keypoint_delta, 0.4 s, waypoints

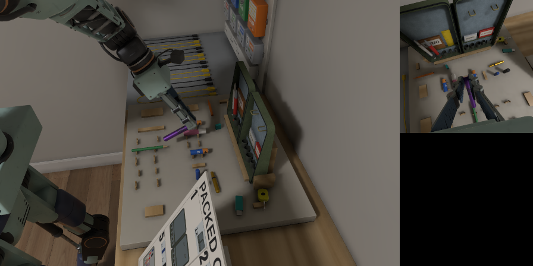R -46 489 582, 49 87 -3, 9 -8 -99, 15. Base. Camera 618, -2 68 73, 100 4 0

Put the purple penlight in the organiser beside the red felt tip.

R511505532581426509580427520 B500500500
